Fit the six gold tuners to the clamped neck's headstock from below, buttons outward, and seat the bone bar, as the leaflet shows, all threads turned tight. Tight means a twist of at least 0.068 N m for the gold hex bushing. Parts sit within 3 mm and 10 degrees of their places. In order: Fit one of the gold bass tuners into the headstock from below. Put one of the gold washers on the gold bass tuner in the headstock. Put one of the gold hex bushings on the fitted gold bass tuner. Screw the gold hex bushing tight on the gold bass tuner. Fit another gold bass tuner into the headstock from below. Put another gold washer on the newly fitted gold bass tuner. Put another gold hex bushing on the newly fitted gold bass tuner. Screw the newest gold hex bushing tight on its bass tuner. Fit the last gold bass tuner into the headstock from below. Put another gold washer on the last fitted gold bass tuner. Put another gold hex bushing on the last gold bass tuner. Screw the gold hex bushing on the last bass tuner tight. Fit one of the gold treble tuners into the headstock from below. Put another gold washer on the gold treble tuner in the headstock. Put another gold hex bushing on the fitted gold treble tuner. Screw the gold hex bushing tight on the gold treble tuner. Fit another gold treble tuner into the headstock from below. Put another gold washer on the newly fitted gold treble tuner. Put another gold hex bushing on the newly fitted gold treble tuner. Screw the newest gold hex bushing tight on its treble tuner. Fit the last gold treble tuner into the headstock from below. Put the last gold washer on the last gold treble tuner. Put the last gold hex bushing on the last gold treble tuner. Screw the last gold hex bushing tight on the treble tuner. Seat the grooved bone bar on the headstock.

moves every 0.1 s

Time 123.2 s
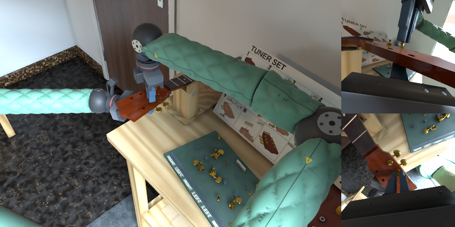C546 R483675437500600500537500407009e574622349 L483688437590483460459500409000e313677428

R501505498500448500500e501519507
R501503498500448500500e501520507
R501502498500447500500
R501502498500447500500e500517506
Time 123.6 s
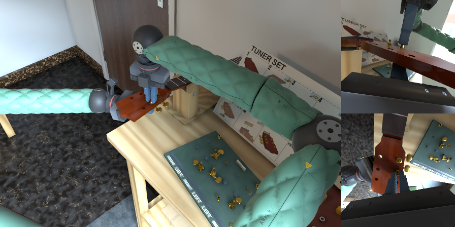C546 R483676437499600500591501458009e575629351 L483688437590483460459500409000e313676428

R501502498500448499500 L501497498
R501502498501447499500
R501502498500447500500e499515506
R501502498500450500500
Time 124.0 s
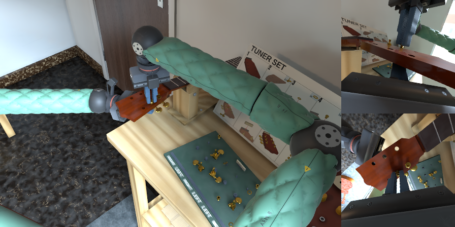C546 R483677437499600500592501540009e576634352 L483688437590483460459500409000e313677428

R501501498500468500500
R501501498500487499500
hold
hold
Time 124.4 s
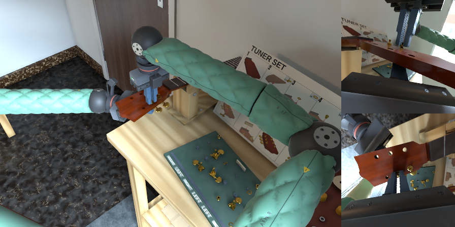C546 R483677437500600500582500557009e576636353 L483688437590483460459500409000e313677428

R501501498500524500500
R501503498500548500500e498491499
R501502498500559500500
R501502498500559500500
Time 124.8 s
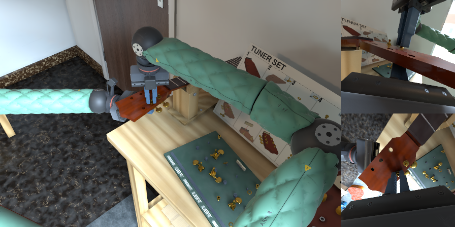C546 R483678437499600500600501498009e576633352 L483688437590483460459500409000e313677428

R501502498500560500500
R501502498500561500500e496487499
R501502498499561500500
R501502498499560500500
